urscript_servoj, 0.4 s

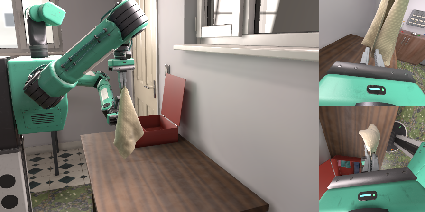R joints 131 30 -103 123 125 -80 157, 392 -71 411, 0 -1 -100, -95 -30 0, 3. L joints 76 43 -113 130 126 20 -62, 414 -43 214, 25 -96 -14, -97 -25 0, 17. Torso joints 686. Base. Camera 130 -1332 618, 32 92 -23, 94 -33 -2
servoj([2.2924, 0.5236, -1.8022, 2.1423, 2.1790, -1.3911, 2.7474]) # right
rq_move(249) # right
servoj([1.3231, 0.7428, -1.9728, 2.2639, 2.1953, 0.3497, -1.0834]) # left
rq_move(215) # left
set_torso([0.686])
set_base([0.000, 0.000, 0.0000])

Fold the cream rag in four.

servoj([2.2926, 0.5236, -1.8021, 2.1423, 2.1792, -1.3909, 2.7483]) # right
rq_move(255) # right
servoj([1.3279, 0.7114, -1.9782, 2.2472, 2.2123, 0.3656, -1.0899]) # left
set_base([0.000, 0.000, -0.0001])
